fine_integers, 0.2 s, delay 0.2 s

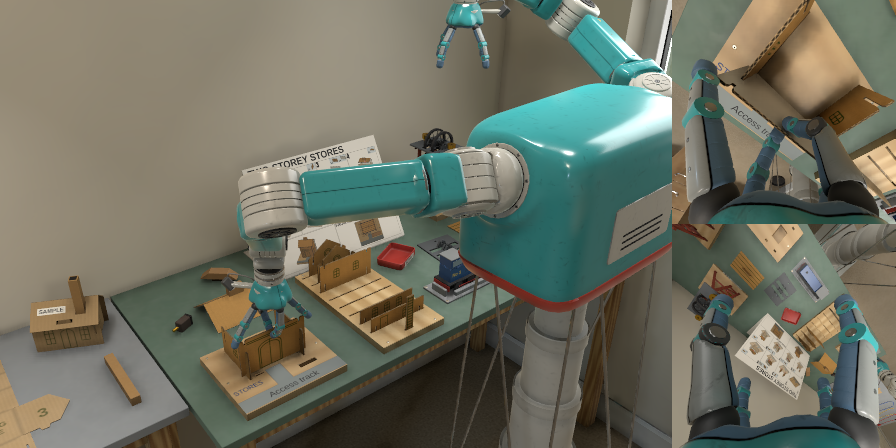R 446 -150 538, 0 0 -100, 0 100 0, 126, tips 0 -73 123, 72 0 123, 0 72 123, -72 0 123. L 348 480 103, 1 4 -100, 100 -3 0, 0, tips 0 7 123, 85 0 117, 0 -5 123, -88 0 115. Base. Camera -606 1024 931, 71 -53 -47, -61 -79 -2
44599,-14987,53822,-12,-31395,-6,12610,0,-7255,12322,7237,0,12328,0,7237,12328,-7237,0,12328,34774,47981,10309,-22386,-21711,-466,0,0,668,12257,8521,0,11706,0,-504,12266,-8826,0,11524,0,0,0

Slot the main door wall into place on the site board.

44590,-14990,53825,-9,-31399,-4,12610,0,-7253,12323,7235,0,12329,0,7235,12329,-7235,0,12329,34757,47947,9702,-22393,-21710,-474,0,0,64,11956,8099,0,11964,0,500,11764,-8730,0,11621,11,0,-5
